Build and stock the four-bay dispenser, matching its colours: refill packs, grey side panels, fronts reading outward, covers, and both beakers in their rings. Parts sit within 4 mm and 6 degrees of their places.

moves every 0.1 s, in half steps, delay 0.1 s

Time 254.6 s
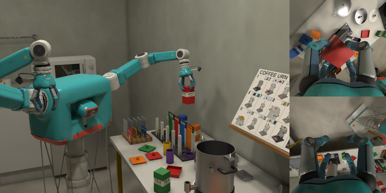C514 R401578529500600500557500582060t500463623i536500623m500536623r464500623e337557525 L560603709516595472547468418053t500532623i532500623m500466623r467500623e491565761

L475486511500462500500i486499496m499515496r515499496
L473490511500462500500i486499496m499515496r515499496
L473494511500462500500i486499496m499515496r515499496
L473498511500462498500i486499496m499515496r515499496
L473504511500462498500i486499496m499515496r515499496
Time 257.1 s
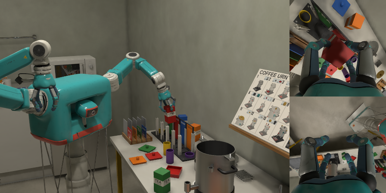C514 R401578529500600500557500582060t500463623i536500623m500536623r464500623e337557525 L533646722533594512589465530053t500532623i532500623m500466623r468500623e478566771

L500576500i487498496m498515496r515498496
L500568500i487498496m498515496r515498495
L500556500i487498496m498515496r515498495
L500530500502500498500i487498496m498515496r515498495
Li487498496m498516496r515498496
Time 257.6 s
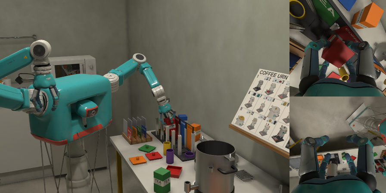C514 R401578529500600500557500582060t500463623i536500623m500536623r464500623e337557525 L533662722533594512589465530053t500532623i532500623m500466623r468500623e486569766

L498498500i487498496m498516496r514498496
Li487498496m498516495r514498495
Li487498496m498516495r515498495
Li487498496m498515495r515498495
Li487498496m498515496r515498496
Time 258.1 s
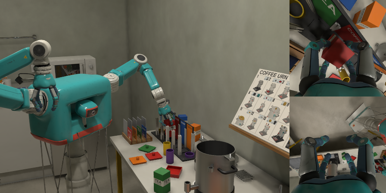C514 R401578529500600500557500582060t500463623i536500623m500536623r464500623e337557525 L533663722534593512588464530053t500532623i532500623m500466623r468500623e486570766

Li487498496m498515496r515498495
L500498500i487498496m498515496r515498495
L498510500498502500500i487498496m498515496r515498496
L496524499498504498500i487498496m498515496r515498496
L496528499i487498496m498515496r515498496
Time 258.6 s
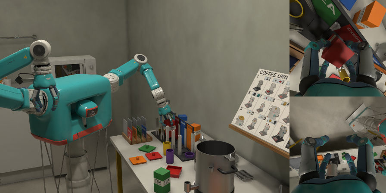C514 R401578529500600500557500582060t500463623i536500623m500536623r464500623e337557525 L533664722534593511589464530053t500532623i532500623m500466623r468500623e487570766

L498524498i487498496m498515495r515498495
L500518500i487498496m498516495r515498495
L500514502499500504500i487498496m498515496r515498495
L504508503497500506500i487498496m498515496r515498495
L506504503497500508500t500493498i490498497m499511497r511498497
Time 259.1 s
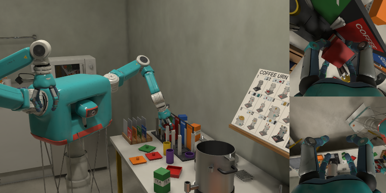C514 R401578529500600500557500582060t500463623i536500623m500536623r464500623e337557525 L533671722532594510590467529053t500532623i532500623m500466623r468500623e490572764

Lt500498499i497499499m500504499r504499499
Lt500501500i501500500m500499500r499500500
Lt500502500i502500500m500498500r498500500
Lt500503500i503500500m500497500r497500500
hold
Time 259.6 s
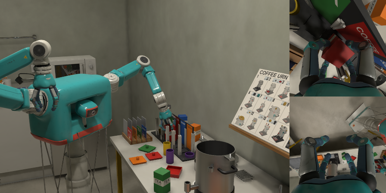C514 R401578529500600500557500582060t500463623i536500623m500536623r464500623e337557525 L533671722530595509590469529058t500535623i534500623m500464623r465500623e491572764

Lm500499500
Lm500501500
Lm500501500
hold
hold
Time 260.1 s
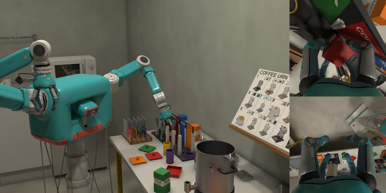C514 R401578529500600500557500582060t500463623i536500623m500536623r464500623e337557525 L533671722530595509590469529060t500537623i536500623m500463623r464500623e491572764

L498478500
L496456501t500504500i505500500m500496500r496500500
L494430501498502502500t500506500i507500500m500494500r494500500
L495414509498504502500
L509416535500506502500
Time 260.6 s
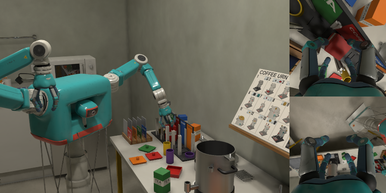C514 R401578529500600500557500582060t500463623i536500623m500536623r464500623e337557525 L533660722529595508591470529068t500541623i540500623m500460623r460500623e483568768

L526430565500508502500e437488530
L539448584500510502500e445496525
R500498502 L544462593498512502500
L547474597500512502500
L549482599500512502500
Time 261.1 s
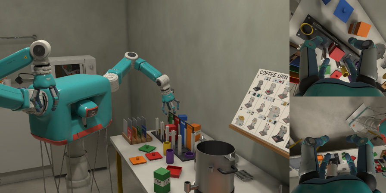C514 R401578530500600500557500582060t500463623i536500623m500536623r464500623e337557525 L541646741528596505593471521071t500543623i542500623m500458623r458500623e470565774

L547492599500512502500
L547498599500512500500
L547508597500512500500
L546520595502510502500
L543538587502508502500
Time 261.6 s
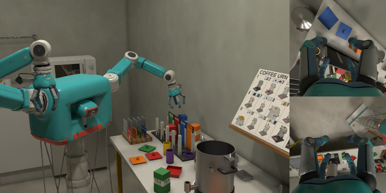C514 R401578530500600500557500582060t500463623i536500623m500536623r464500623e337557525 L556647769527596503596473511071t500543623i542500623m500458623r458500623e475567772

L538552578
L525556551500502498500
L513550527
L504530512
hold
